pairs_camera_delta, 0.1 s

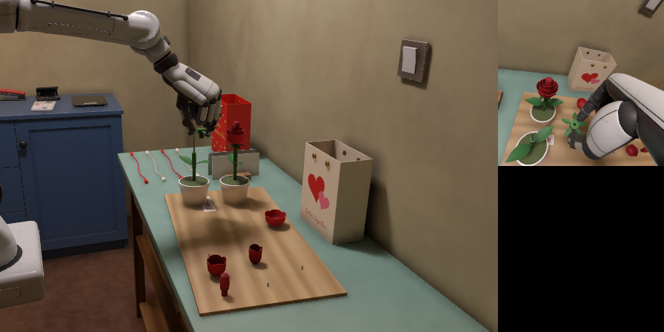R -130 -98 1306, -5 84 54, 99 12 -11, 11, tips 23 42 177, 23 85 178, 9 63 94, -14 59 84, -31 58 76. Camera 611, 4 -94 -33

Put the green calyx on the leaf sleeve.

position x=-10 y=-18 z=+17 rotation rx=+1.1 ry=-5.4 rz=-1.2 grip=-11 thumb thumb_x=+1 thumb_y=+6 thumb_z=-1 index index_x=+0 index_y=-5 index_z=-2 middle middle_x=+0 middle_y=+0 middle_z=+0 ring ring_x=+0 ring_y=+0 ring_z=+0 little little_x=+1 little_y=+0 little_z=+0
